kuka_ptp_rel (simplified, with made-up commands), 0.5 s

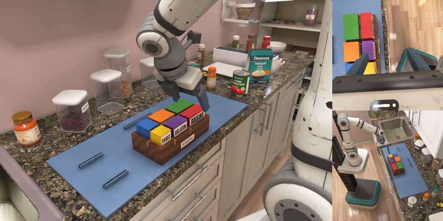R joints -21 -2 132 -39 55 110, 417 17 210, 22 -46 -86, -90 -43 0, 85. Torso joints 549. Camera -93 297 503, 81 -33 -48, -39 -92 -2

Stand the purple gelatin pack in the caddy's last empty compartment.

PTP_REL {A1 -2.17, A2 -5.92, A3 3.36, A4 1.44, A5 3.41, A6 0.02}
GRIP(109.8)
